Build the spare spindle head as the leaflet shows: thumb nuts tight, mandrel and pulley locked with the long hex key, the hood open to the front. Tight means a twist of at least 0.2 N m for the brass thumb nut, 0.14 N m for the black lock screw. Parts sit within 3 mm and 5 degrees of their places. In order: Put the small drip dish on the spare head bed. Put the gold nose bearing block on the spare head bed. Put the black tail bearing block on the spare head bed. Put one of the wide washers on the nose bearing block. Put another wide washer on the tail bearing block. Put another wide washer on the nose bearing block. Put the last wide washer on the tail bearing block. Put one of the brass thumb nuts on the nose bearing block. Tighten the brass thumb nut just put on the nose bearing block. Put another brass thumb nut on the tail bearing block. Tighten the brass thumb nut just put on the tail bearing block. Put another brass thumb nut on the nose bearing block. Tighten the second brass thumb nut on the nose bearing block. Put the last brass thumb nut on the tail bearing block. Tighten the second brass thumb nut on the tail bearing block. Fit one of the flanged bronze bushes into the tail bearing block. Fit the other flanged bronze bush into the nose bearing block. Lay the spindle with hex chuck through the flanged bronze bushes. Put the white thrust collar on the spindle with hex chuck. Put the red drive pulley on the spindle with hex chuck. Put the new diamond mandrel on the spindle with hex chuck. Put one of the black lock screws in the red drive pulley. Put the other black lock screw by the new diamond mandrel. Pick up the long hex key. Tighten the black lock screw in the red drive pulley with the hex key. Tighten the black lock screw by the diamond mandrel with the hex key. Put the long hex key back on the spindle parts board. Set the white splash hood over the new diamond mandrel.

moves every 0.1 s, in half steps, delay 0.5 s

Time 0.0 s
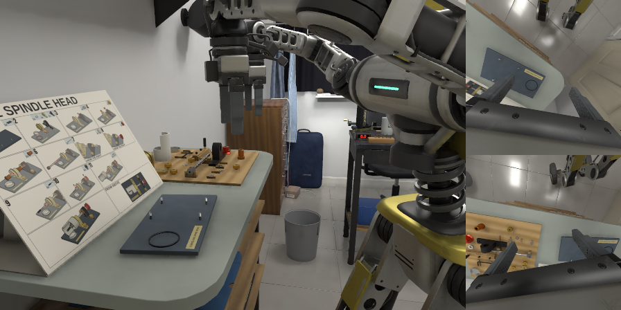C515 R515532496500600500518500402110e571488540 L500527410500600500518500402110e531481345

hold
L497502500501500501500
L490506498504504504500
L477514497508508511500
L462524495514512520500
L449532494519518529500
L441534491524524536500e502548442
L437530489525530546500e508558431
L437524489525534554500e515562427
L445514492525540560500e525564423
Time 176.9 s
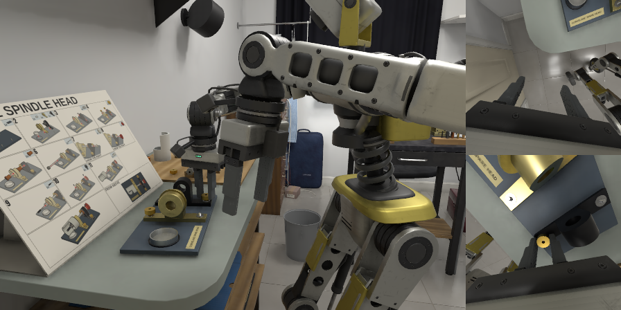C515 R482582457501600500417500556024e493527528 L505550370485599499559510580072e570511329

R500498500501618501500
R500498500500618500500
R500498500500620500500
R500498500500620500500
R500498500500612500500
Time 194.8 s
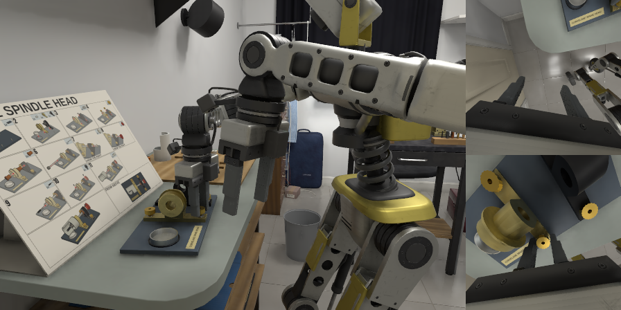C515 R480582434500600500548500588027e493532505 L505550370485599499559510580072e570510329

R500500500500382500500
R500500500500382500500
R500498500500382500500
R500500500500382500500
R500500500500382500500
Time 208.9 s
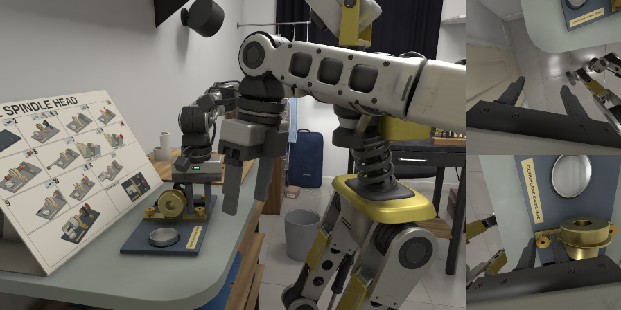C515 R480582434500600500400500503029e491523506 L505550370485599499559510580072e570510329

R499500501500380500500
R500500500500380500500
R500500500500380500500
R500500500500382500500
R500500500500382500500
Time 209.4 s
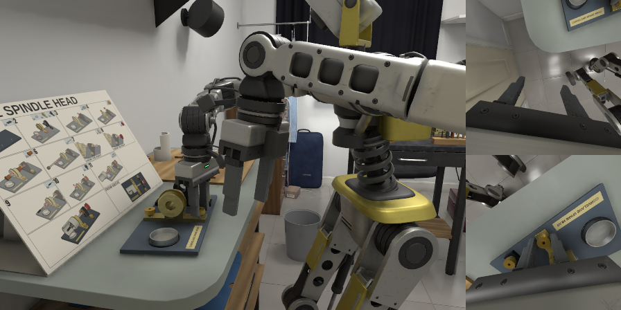C515 R480582434500600500462500407029e491521505 L505550370485599499559510580072e570510329

R500500500500388500500
R500500500500428500500
R500500500500480500487
R500500500500544500500
R499500501500594500500e501512501
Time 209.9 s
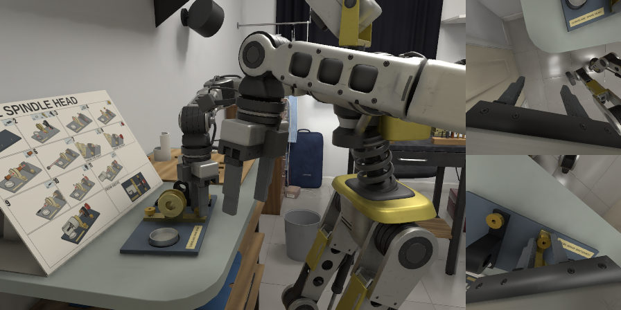C515 R480582434500600500565500424029e490519505 L505550370485599499559510580072e570510329

R499500501500616500500
R499500501500620500500
R499500501500620500490
R499500501500614500500
R499500501500588500500
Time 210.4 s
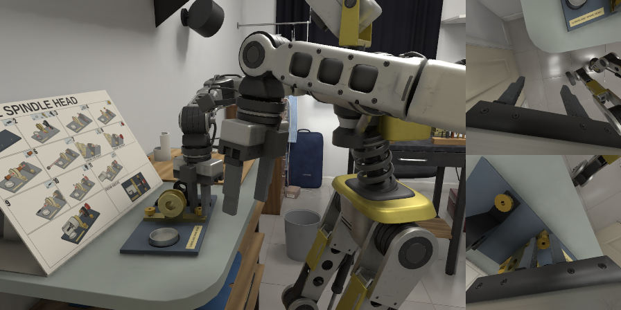C515 R480582434500600499578500438024e490518505 L505550370485599499559510580072e570510329

R497500503500558500500
R497500503500544500500
R497500503500540500500
R497500503500540500500
R499500504500544500500
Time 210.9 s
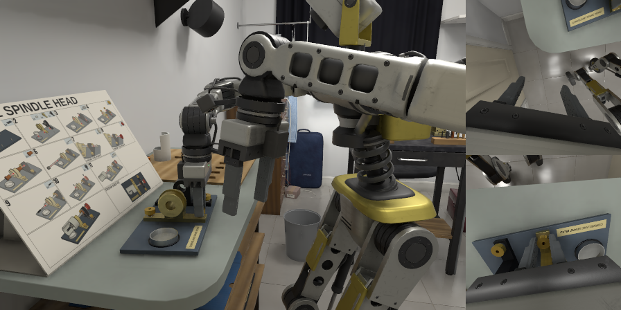C515 R480582434500600500485500401024e491521505 L505550370485599499559510580072e570510329

R499500504500572500500
R499500504500596500500
R499500504500584500500
R499500504500558500500
R499500504500544500500
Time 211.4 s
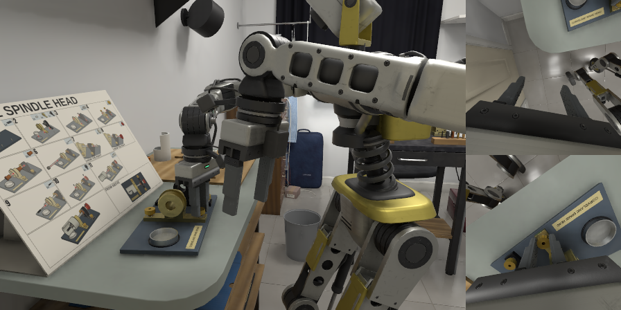C515 R480582434500600500447500415024e491522505 L505550370485599499559510580072e570510329

R499500504500540500500
R499500504501540499500
R499500504501544499500
R500500506501572499500
R500500506501602499500
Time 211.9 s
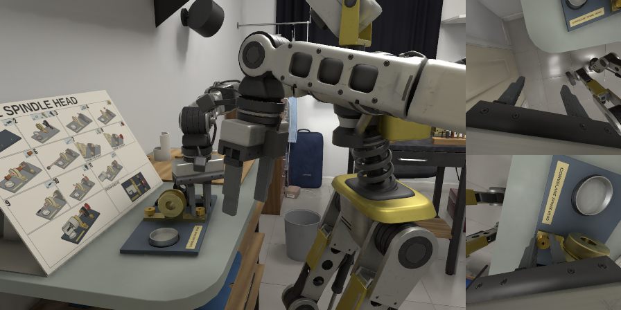C515 R480582434500600499406500465024e491523505 L505550370485599499559510580072e570510329

R500500506501616499500
R501500504501618499500
R501498504501620499500
R501498504501620499500
R501498504501620499500e504520499
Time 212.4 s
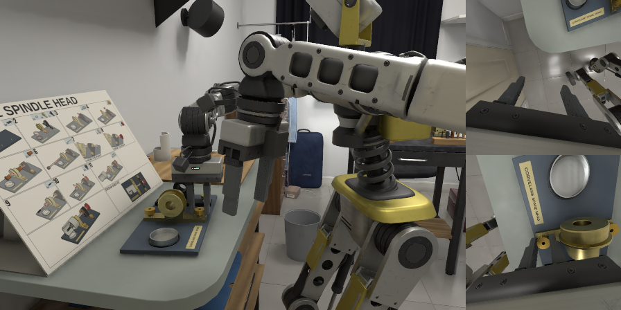C515 R480582434500600499401500516024e491524505 L505550370485599499559510580072e570510329

R501498504501620499500
R503498503500620497500
R503498503499614499500
R501498501500586500500
R501498501500558500500
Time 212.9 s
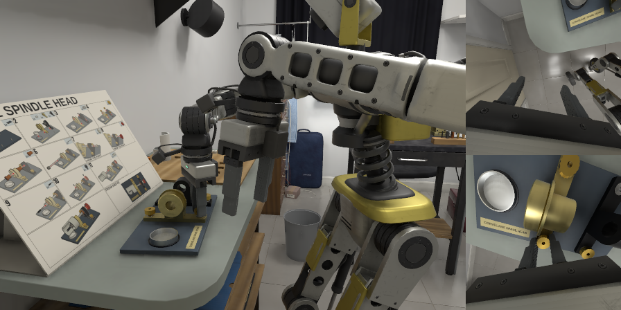C515 R480582434499600500469500595024e492527505 L505550370485599499559510580072e570510329

R501498501500544500500
R501498501500540500500
R501498501500538500500
R501498501500538500500
R501498501500540500500
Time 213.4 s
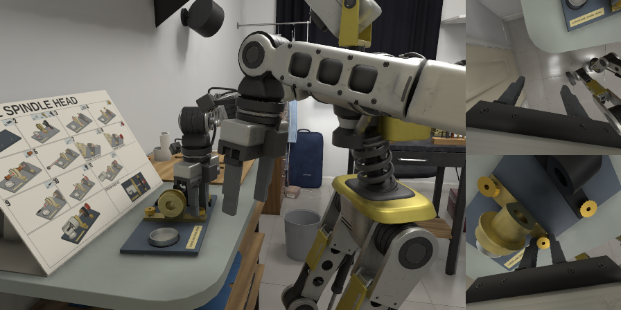C515 R480582434500600500558500581024e493532505 L505550370485599499559510580072e570511329

R501498501499540499500
R501498501499538499500
R501498501500538500500
R500498500500540500500
R500498500500536500500
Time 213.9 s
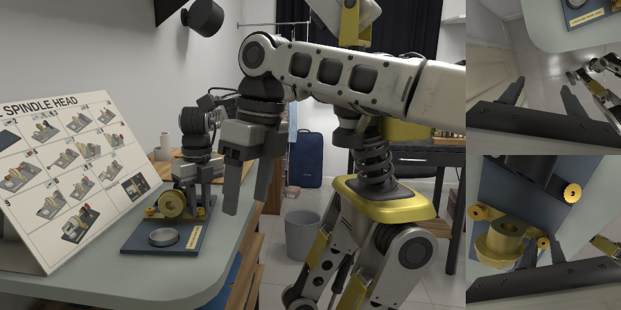C515 R480582434500600500584500555024e494533505 L505550370485599499559510580072e570511329

R500498500500522500500
hold
hold
R500498500500452500510
R500498500500404500505
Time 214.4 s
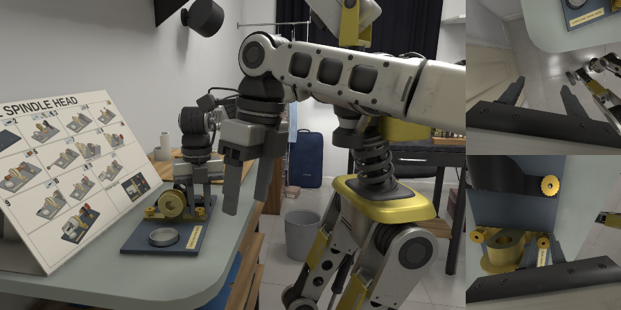C515 R480582434500600500598500521024e494535505 L505550370485599499559510580072e570511329

R500498500500382500500
R500500500500380500500
R500502500500380500500
R501500499500380500500
R500500500500380500500
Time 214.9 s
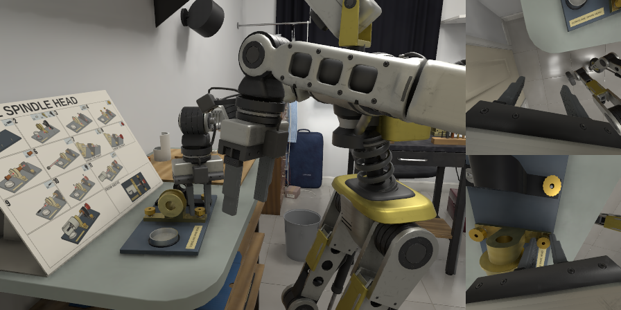C515 R480582434500600500593500537033e494535505 L505550370485599499559510580072e570511329

R500500500500380500500
R500500500500380500500
R500500500500380500500
R500500500500380500500
R499500501499382501500
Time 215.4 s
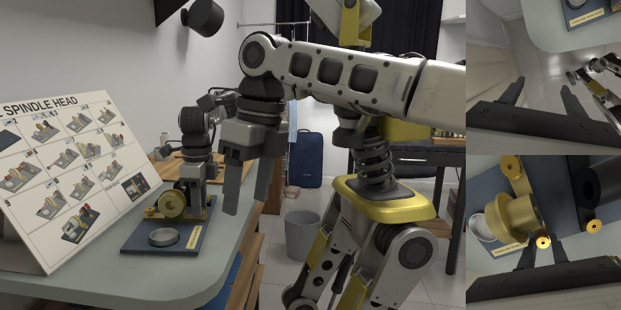C515 R480582434500600500510500600029e493530505 L505550370485599499559510580072e570511329

R500500500500382500500
R500500500500380500500
R500498500500380500500
R501500501500380500500
R503500494499378499500
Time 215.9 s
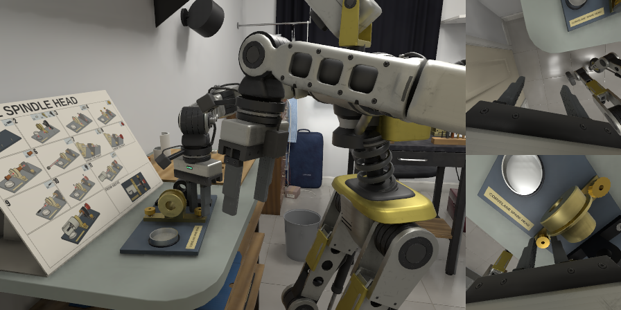C515 R480582434500600500416500554029e492526505 L505550370485599499559510580072e570511329

R510500485499376499500
R500500497500380500500
R499500501500380500500
R499500501500382500500
R501498499500380500500
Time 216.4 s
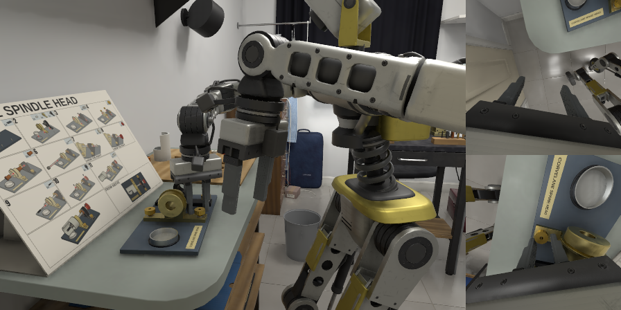C515 R478582436499600501408500461029e491522506 L505550370485599498559510580072e570511329

R500500500500380500500
R500500500500380500500
R500500500500380500500
R500500500500388500500
R500500500500430500500
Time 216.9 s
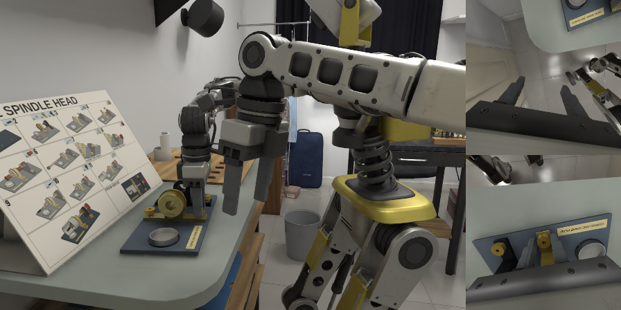C515 R480582434500600500505500400029e491520505 L505550370485599499559510580072e570511329

R500500500500482500488
R500500500500544500500
R499500501500594500500
R499500501500616500500
R499500501500620500500
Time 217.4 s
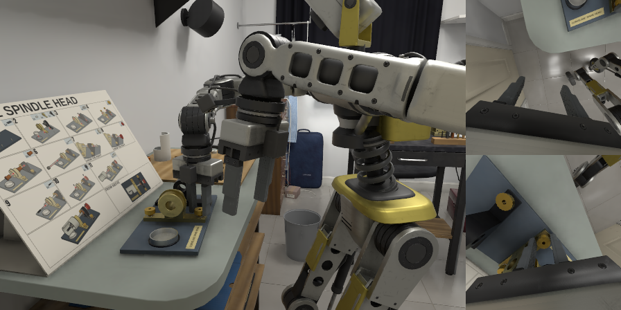C515 R480582434500600500589500453029e490518505 L505550370485599499559510580072e570511329

R499500501500620500490e501514499
R499500501500620500500
R499500501500620500500
R499500501500620500500
R499500504500620500500
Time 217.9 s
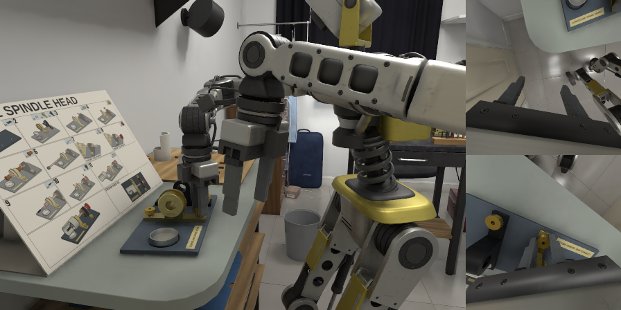C515 R480582434500600500545500411024e490519505 L505550370485599499559510580072e570511329

R499500504500620500500
R499500504500620500500
R499500504501620499500
R499500504501620499500
R500500503501620499500
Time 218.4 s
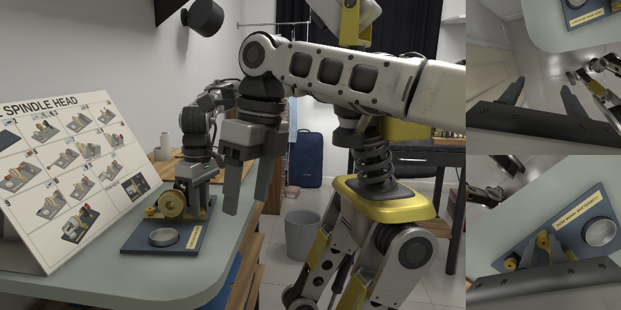C515 R480582434500600500441500419024e491522505 L505550370485599499559510580072e570511329

R500500503501620499500
R501500504500620500500
R501498504500620500500
R501498504501620499500
R501498504501620499500
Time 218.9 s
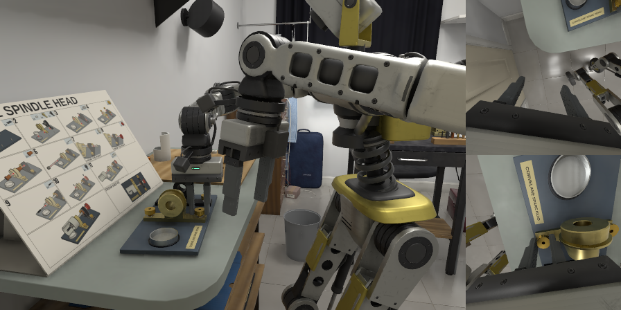C515 R480582434500600499401500516024e491524505 L505550370485599499559510580072e570511329

R500498503501620499500e507522502
R500498503500618500500
R501498501500618500500
R501498501500620500500
R501498501500620500500
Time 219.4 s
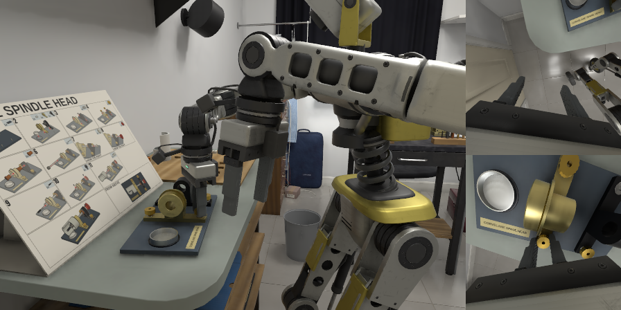C515 R480582434499600500459500591024e492527505 L505550370485599499559510580072e570511329

R501498501499620499500
R501498501499612499500
R501498501500570500500
R501498501500526500500
hold
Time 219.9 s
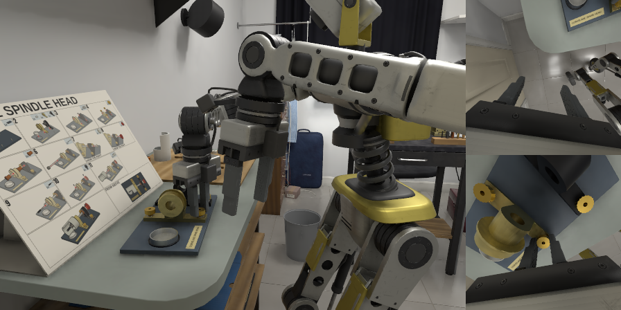C515 R480582434500600500570500571024e493532505 L505550370485599499559510580072e570510329

hold
R500498500500452500510
R500498500500404500505
R501498501500384500500
R501498501501382501500
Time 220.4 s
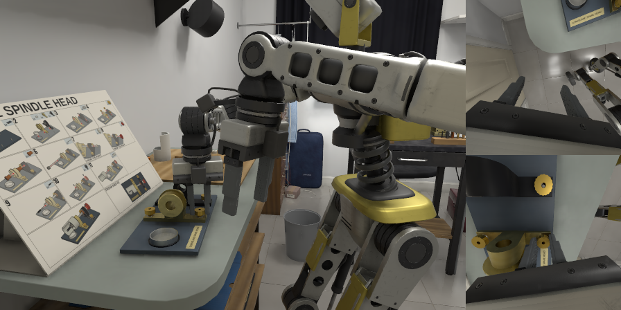C515 R480582434500600499599500515024e495535505 L505550370485599499559510580072e570510329

R501498501501382501500
R501498501500382500500
R500498500500382500500
R500500500500384500500
R500500500500384500500
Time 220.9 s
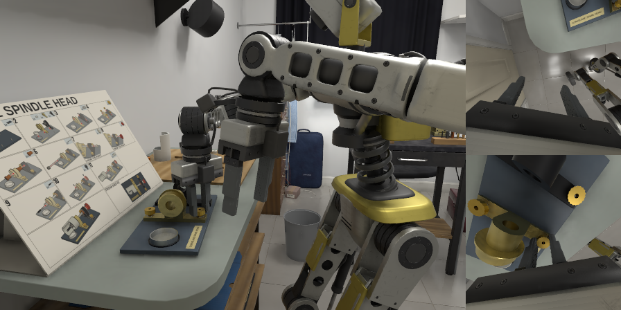C515 R480582434500600499570500571024e494533505 L505550370485599499559510580072e570510329

R499500501500382500500
R500500500500382500500
R500500500500384500500
R501500499500384500500
R500500500500390500500
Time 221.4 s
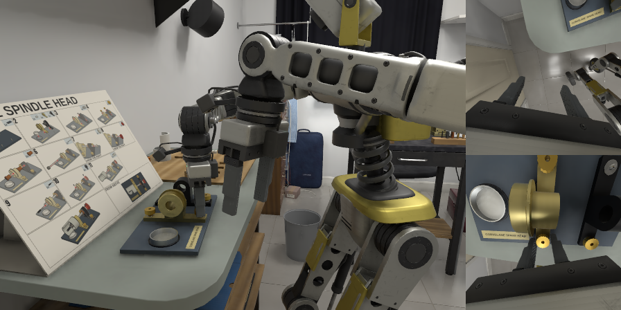C515 R480582434500600500470500596029e492528505 L505550370485599499559510580072e570510329

R500500500500430500500
R500500500500482500488
R500500500500544500500
R500500500500590500500
R500500500500612500500
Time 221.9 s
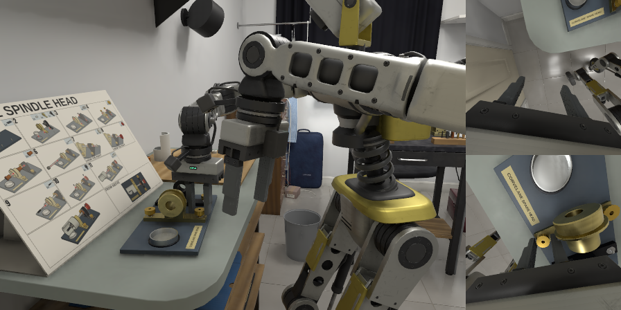C515 R480582434500600500402500520029e491524505 L505550370485599499559510580072e570510329

R500500500500618500500
R499500501500618500490e504520501
R499500501500618500500
R499500501500616500500
R499500501500616500500
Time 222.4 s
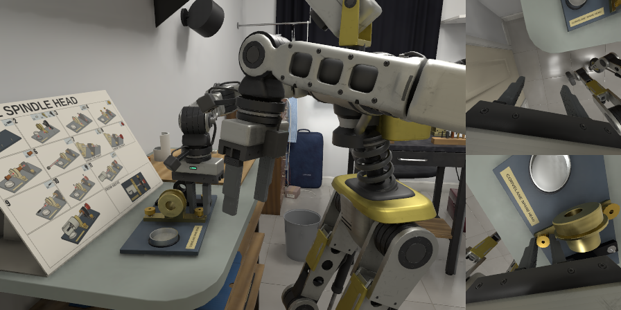C515 R480582434500600500405500532024e491524505 L505550370485599499559510580072e570510329

R497500503500618500500
R497500503500618500500
R497500503500618500500
R500500503500618500500
R500500503500620500500
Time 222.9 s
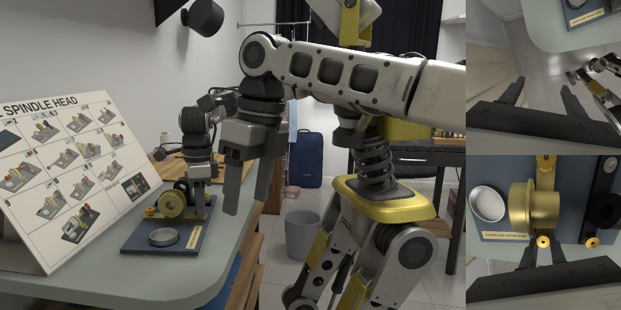C515 R480582434500600500493500600024e492528505 L505550370485599499559510580072e570511329

R500500500500486500500
R501500499500436500490
hold
hold
hold
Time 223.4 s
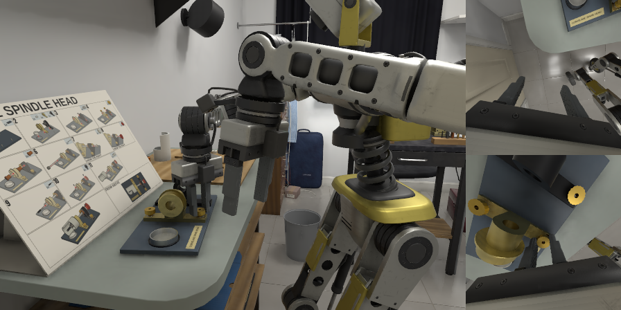C515 R480582434500600499583501555025e493532505 L505550370485599499559510580072e570511329

R500500500500474500510
R500500500500446500505
R500500494500434500500
R502500490500436500500
R499500499500460500500
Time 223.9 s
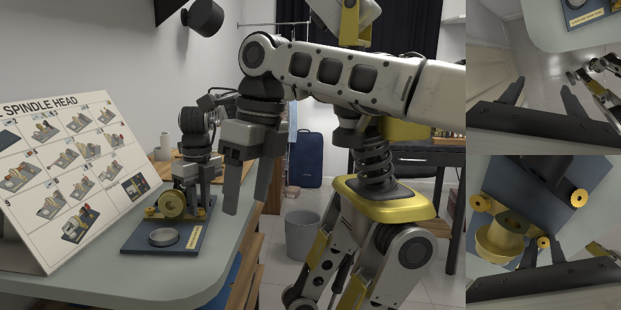C515 R480582434500600499573500568024e493532505 L505550370485599499559510580072e570511329

R500498503500484500500
hold
R500500500
R500502500500500500487
hold
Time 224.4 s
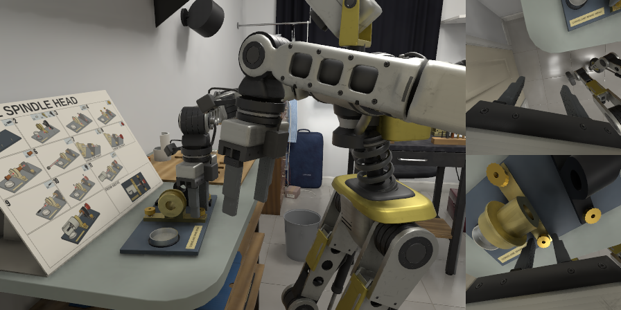C515 R480582434500600499536500593029e493530505 L505550370485599499559510580072e570511329

hold
hold
R500500500500534500500
R500500500500566500500
R499500501500580500500
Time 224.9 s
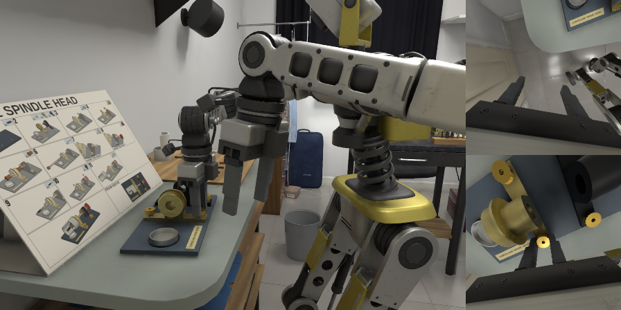C515 R480582434500600499532501595024e493530505 L505550370485599499559510580072e570511329

R499500501500580500500
R500500500500580500500
R501500499500576500500
R500500500500552500500
hold
hold
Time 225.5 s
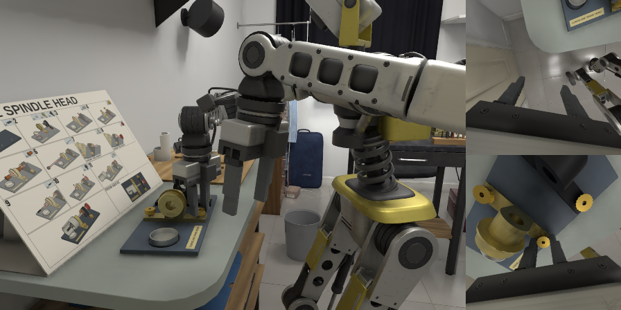C515 R480582434500600499570500572025e493531505 L505550370485599499559510580072e570511329

hold
hold
hold
R500502500
hold
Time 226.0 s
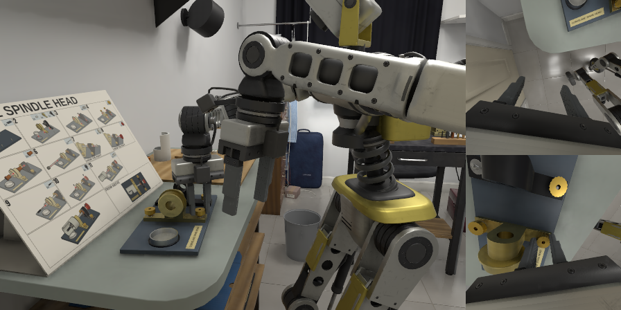C515 R480582434500600500593500536024e494533505 L505550370485599499559510580072e570511329

hold
R500502500500502500510
R500502500500502500507
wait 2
R500484503499500499510
R501456507499498499500
R499442534499494501500
R514460578501486501500
R524482611500480500500
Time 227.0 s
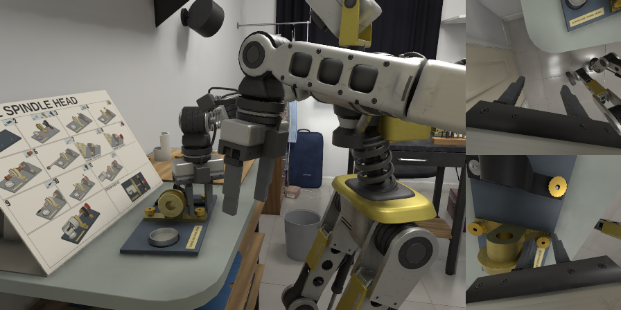C515 R480582434500600500593500536031e494533505 L505550370485599499559510580072e570511329

R526492622500480500500
R528496623501484499500
R528498623501490499500
R528498618501498499500
R525498606501504499500
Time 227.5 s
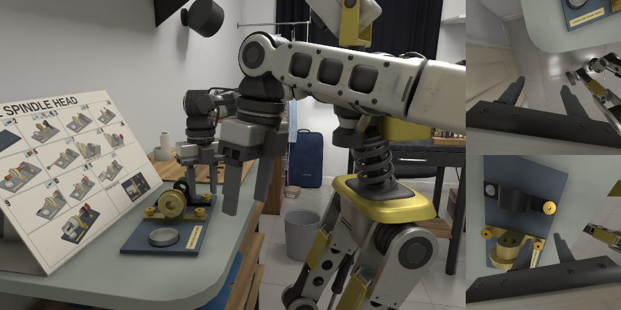C515 R482573445500600499591501542041e492530513 L505550370485599499559510580072e570511329

R523498598501508499500
R520498592501510499500
R523498598501518499500
R524496608501526499500
R526496619501534499500
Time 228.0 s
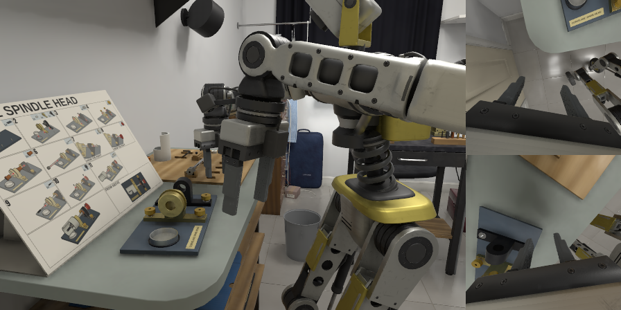C515 R489572477500600499587501550041e500530545 L505550370485599499559510580072e570511329

R526496622500542500500
R528496621500546500500
R526496619501550499500
R521504599501544499500
R515518567501528499500
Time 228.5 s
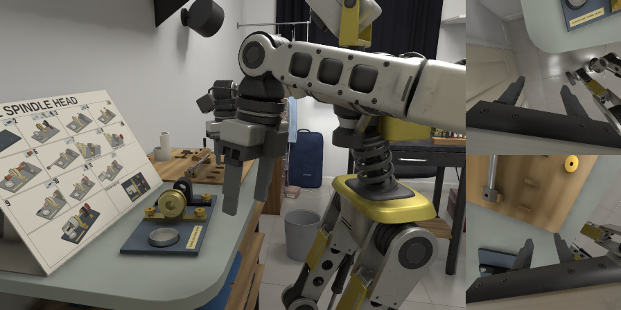C515 R495571504500600500594500535041e517526569 L505550370485599499559510580072e570511329

R507524535501514501500
R501514513501506501500
hold
hold
R500500500
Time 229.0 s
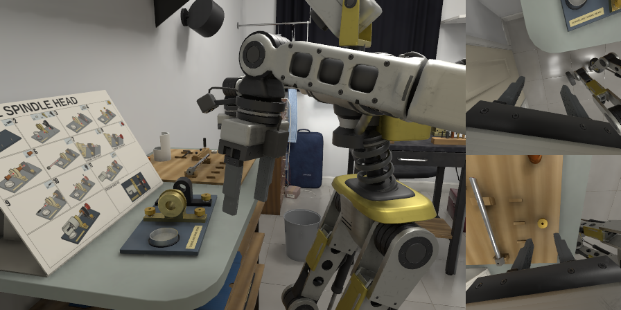C515 R502571533500600499600500495041e548511586 L505550370485599499559510580072e570511329

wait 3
R499520499
R499540499
R499550499
R500546500
R500536500
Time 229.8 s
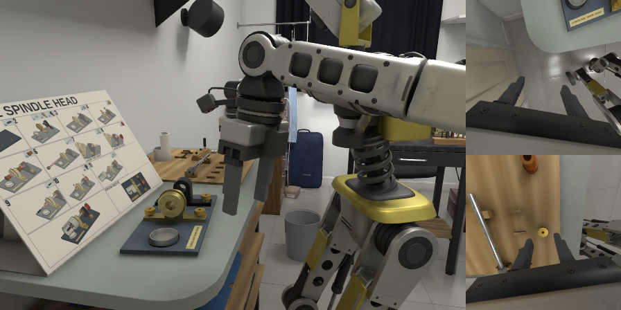C515 R502574536500600500600500491041e552509587 L505550370485599499559510580072e570511329

R500524500
R500512500
hold
hold
R500500500499500499475
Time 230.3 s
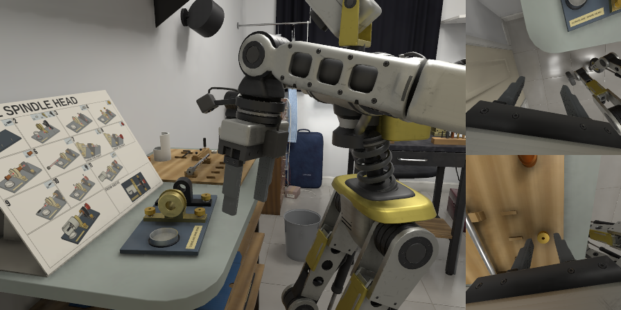C515 R502583536500600500600500491041e550511587 L505550370485599499559510580072e570511329

hold
R499500501500500500500
hold
hold
hold
